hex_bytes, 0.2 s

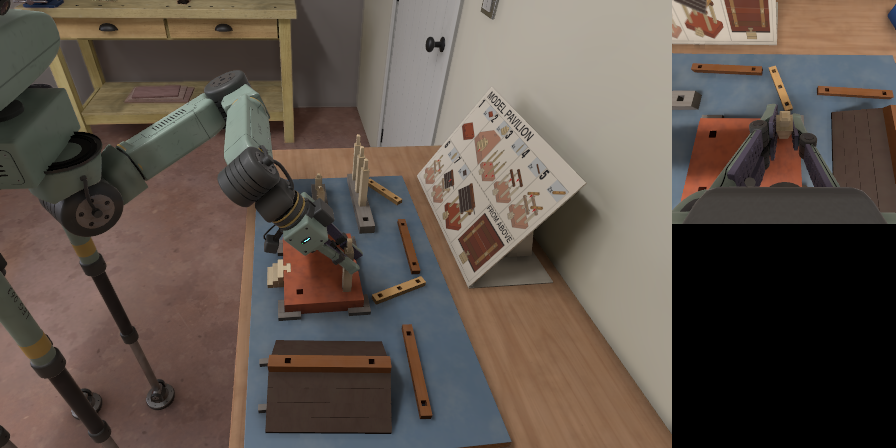R 42 544 541, 65 76 7, 11 -1 -99, 16. Base. Camera 670, 2 65 76, 100 -3 0

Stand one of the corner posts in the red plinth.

8108047E1800800800C66800800800
